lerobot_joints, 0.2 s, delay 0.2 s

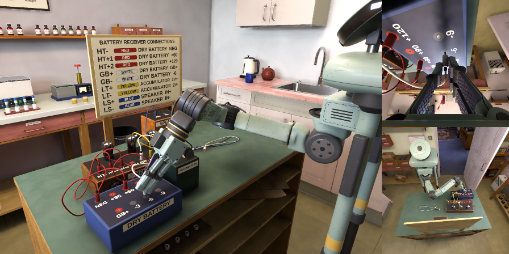R joints -12 94 -67 105 75 -83 41, 469 562 114, 15 59 -79, -97 25 0, 11. Torso joints 602. Base. Camera -23 864 482, 68 -65 -35, -69 -73 1
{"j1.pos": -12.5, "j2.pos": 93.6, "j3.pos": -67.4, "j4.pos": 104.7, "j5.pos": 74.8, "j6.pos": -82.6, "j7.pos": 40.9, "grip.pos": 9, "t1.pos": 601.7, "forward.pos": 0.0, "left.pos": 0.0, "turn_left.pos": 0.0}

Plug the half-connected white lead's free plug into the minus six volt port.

{"j1.pos": -16.0, "j2.pos": 95.2, "j3.pos": -68.1, "j4.pos": 98.3, "j5.pos": 80.0, "j6.pos": -87.7, "j7.pos": 38.2, "grip.pos": 1, "t1.pos": 601.5, "forward.pos": 0.0, "left.pos": 0.1, "turn_left.pos": 0.0}
